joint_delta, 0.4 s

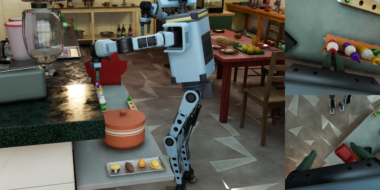R joints 100 41 -62 114 -80 115 -105, 388 -189 420, 0 1 -100, 0 100 1, 110. L joints 97 54 -99 84 -92 78 -114, 509 378 188, 0 0 -100, -58 82 0, 10. Torso joints 502. Base. Camera -724 2491 917, 37 -87 -33, -92 -39 0

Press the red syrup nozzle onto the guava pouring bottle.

R499500499500499500499500 L498499499500499498501490 B500500500
